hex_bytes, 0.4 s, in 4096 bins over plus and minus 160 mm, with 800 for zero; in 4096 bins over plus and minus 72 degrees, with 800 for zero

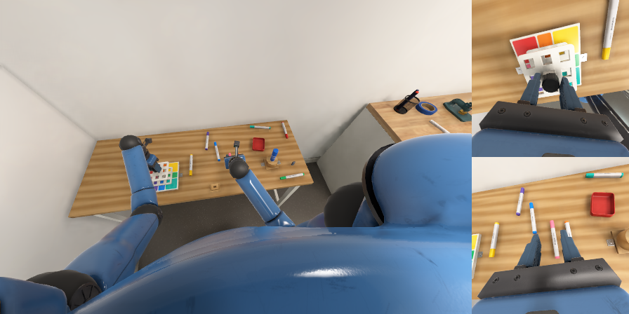R -19 714 432, -14 71 69, 98 0 20, 40. L -434 753 381, 0 100 0, 97 0 -24, 39. Base. Camera 872, 0 86 52, 100 0 0

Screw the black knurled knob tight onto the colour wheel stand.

8008008008008008009268007F8805800800800FF4800800800
